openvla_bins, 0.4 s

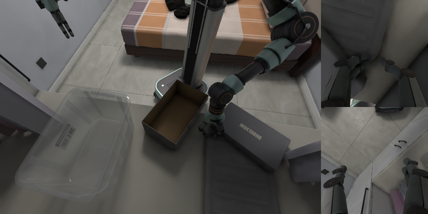R -488 -406 744, 3 51 86, 57 70 -43, 126, tips 0 -75 146, 12 74 147, -12 74 147. L 238 131 708, 4 78 62, -100 4 1, 22, tips 0 20 145, 12 -19 147, -12 -19 147. Camera 731, -3 -51 -86

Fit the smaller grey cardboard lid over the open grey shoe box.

128 128 128 128 128 128 255 128 128 128 128 128 128 128 128 128 142 111 142 134 124 121 45 128 128 128 128 128 128 128 128 128
